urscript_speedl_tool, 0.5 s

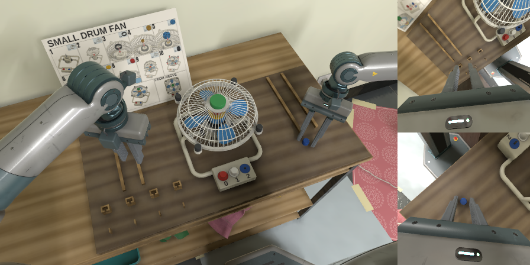R 330 817 457, -17 94 -30, -86 0 51, 36. L -179 628 310, 0 100 0, 98 0 -19, 29. Base. Camera 849, -2 86 51, 100 2 0

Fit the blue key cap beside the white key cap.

speedl(in_tool([-0.003, 0.000, 0.001, 0.01, 0.00, 0.00]), a=5) # right
rq_move(255) # right
speedl(in_tool([0.000, 0.000, 0.000, 0.00, 0.00, 0.00]), a=5) # left
rq_move(198) # left
set_base([0.000, 0.000, 0.000])
